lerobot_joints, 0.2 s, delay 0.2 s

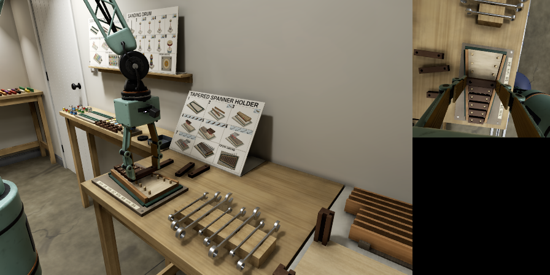R joints 29 20 136 -1 23 -118, 463 -241 84, 0 -1 -100, -100 0 0, 89. Torso joints 86. Base. Camera 12 -930 481, 70 62 -34, 66 -75 -1
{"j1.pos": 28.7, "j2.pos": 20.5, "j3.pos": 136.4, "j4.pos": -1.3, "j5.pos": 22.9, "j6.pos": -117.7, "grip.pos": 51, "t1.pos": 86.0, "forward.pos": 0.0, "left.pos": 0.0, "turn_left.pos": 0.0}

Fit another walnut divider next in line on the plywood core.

{"j1.pos": 28.7, "j2.pos": 20.8, "j3.pos": 136.6, "j4.pos": -1.0, "j5.pos": 22.9, "j6.pos": -117.8, "grip.pos": 45, "t1.pos": 86.0, "forward.pos": 0.0, "left.pos": 0.1, "turn_left.pos": 0.0}
